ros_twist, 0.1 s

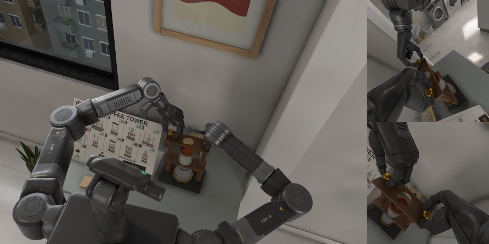R 497 -186 1046, 0 0 -100, 100 8 0, 20, tips 15 28 124, 24 63 125, 6 63 125, -10 41 58, -21 40 53. L 512 -37 1047, 0 1 -100, 12 99 1, 19, tips 15 -29 124, 24 -63 126, 6 -63 125, -10 -41 57, -21 -41 52. Base. Camera -253 -151 2037, 64 6 -76, 20 -98 9

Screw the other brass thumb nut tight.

right_twist: {linear: {x: 0.004, y: 0.006, z: 0.003}, angular: {x: 0.02, y: 0.00, z: -0.48}}
right_gripper: {position: 0.007}
right_thumb: {thumb_x: -0.005, thumb_y: -0.042, thumb_z: 0.005}
right_index: {index_x: 0.006, index_y: 0.025, index_z: 0.005}
right_middle: {middle_x: 0.000, middle_y: 0.025, middle_z: 0.005}
right_ring: {ring_x: 0.002, ring_y: -0.009, ring_z: 0.011}
right_little: {little_x: -0.004, little_y: 0.001, little_z: 0.013}
left_twist: {linear: {x: -0.002, y: 0.003, z: 0.004}, angular: {x: 0.01, y: 0.03, z: -0.51}}
left_gripper: {position: 0.006}
left_thumb: {thumb_x: 0.001, thumb_y: 0.050, thumb_z: 0.010}
left_index: {index_x: 0.005, index_y: -0.031, index_z: 0.005}
left_middle: {middle_x: 0.000, middle_y: -0.020, middle_z: 0.005}
left_ring: {ring_x: 0.001, ring_y: 0.008, ring_z: 0.009}
left_little: {little_x: 0.000, little_y: 0.000, little_z: 0.000}
cmd_vel: {linear: {x: 0.000, y: 0.000}, angular: {z: 0.00}}
